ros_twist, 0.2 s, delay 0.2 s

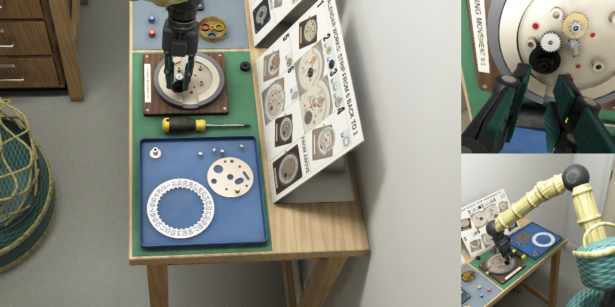R 678 -291 78, -9 -26 -96, 95 -31 -1, 26. Camera 476 -1299 1396, 18 50 -85, 97 -23 7

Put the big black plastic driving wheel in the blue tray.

twist: {linear: {x: -0.002, y: -0.002, z: -0.039}, angular: {x: 0.00, y: 0.00, z: 0.00}}
gripper: {position: 0.026}
